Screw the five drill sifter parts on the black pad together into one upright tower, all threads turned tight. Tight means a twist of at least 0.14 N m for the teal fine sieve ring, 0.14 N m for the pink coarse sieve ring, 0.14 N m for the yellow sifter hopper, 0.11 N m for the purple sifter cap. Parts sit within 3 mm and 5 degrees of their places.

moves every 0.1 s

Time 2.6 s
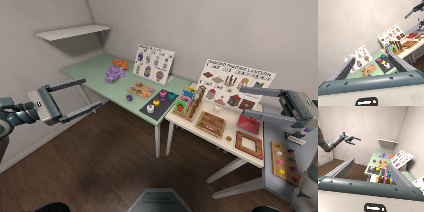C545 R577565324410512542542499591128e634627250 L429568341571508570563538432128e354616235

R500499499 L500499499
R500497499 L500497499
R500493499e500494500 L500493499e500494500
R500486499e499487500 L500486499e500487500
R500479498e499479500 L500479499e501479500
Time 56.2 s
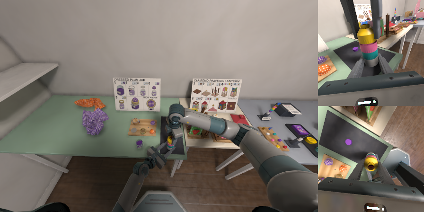C545 R520661332500600500532500405051e600612312 L521681334568531566570500428050e441657212

hold
hold
hold
R499499499501490500500
R498498499501474500500e505478513
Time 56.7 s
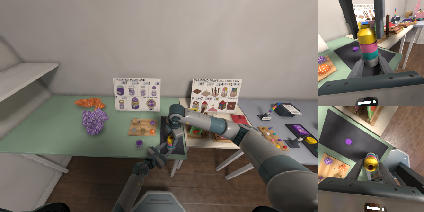C545 R520661332500600500537500407061e600611312 L521681334568531566570500428050e440657212

R498498500500456500500e508467518
R499498500500442499500
R500499499500433500500
R500499499500429500500
R500498499500428500500
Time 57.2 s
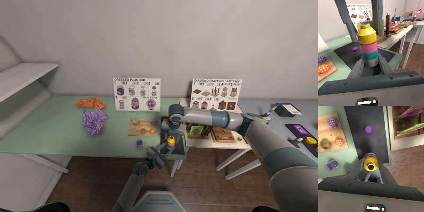C545 R520661332500600500596500473061e603599318 L521682334568531566570500428050e440657212

R500499499500428500500
R499499499500428500500e502475511
R499499499500428500500
R499498499500428500500
R500499499500428500500
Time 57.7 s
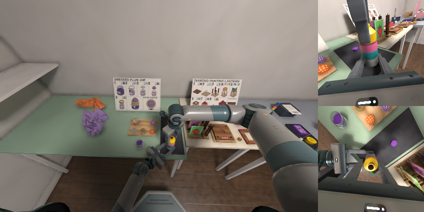C545 R520661332500600500569500573061e603589323 L521682334568531566570500428050e440657212

R500499499500428500500
R500499499500428500500
R499499499500428500500e497477509
R499499499500428500500
R499499499500428499500
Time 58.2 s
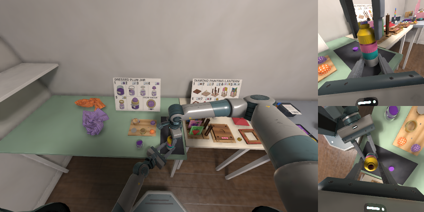C545 R519661332500600500467499595061e603580326 L521682334568531566570500428050e440657211

R500499499500428499500
R500499499500428500500
R500499499500428500500
R499499499500436500500
R499499499500451500500e497492503
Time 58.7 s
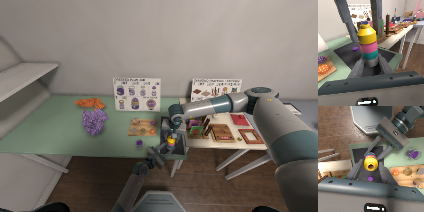C545 R520661332500600500402500520061e601572329 L521682334568531566570500428050e440657211

R500499499500469499487
hold
hold
R500499499500499500500
R500499499500508500500
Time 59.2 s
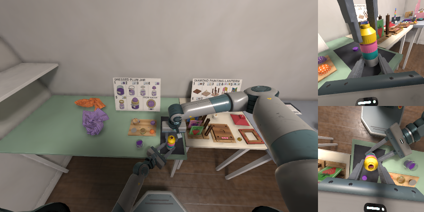C545 R520661332500600500400500501051e601571329 L521681334568531566570500428050e440657211

R499499499500524500500
R499499499500541500500
R499499499500555500500
R500499499500563500500
R500499499500567500500
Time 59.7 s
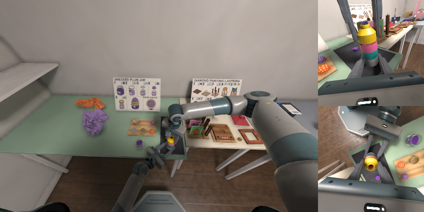C545 R520661332500600500424500565051e602576328 L521681334568531566570500428050e440657211

R500499499500568500500
R500499499500568500500
R499499499500568500500e502519493
R499499499500568501500
R499499499500568501500
